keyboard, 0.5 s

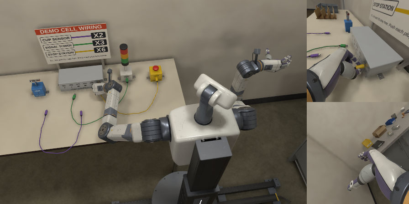R 657 1146 1127, 51 14 85, 86 -4 -51, 96, tips 15 -12 123, 21 106 124, 4 106 125, -13 107 122, -28 104 102. L -342 1602 1271, -10 76 64, 99 0 15, 2, tips 12 -35 124, 16 -58 125, 7 -45 63, -10 -43 56, -22 -42 51. Base. Camera 1647, 1 81 58, 100 -1 0

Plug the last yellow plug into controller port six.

L> r2 z8 thumb -5 33 11 index -5 -32 12 ring 0 2 2 little 0 0 1
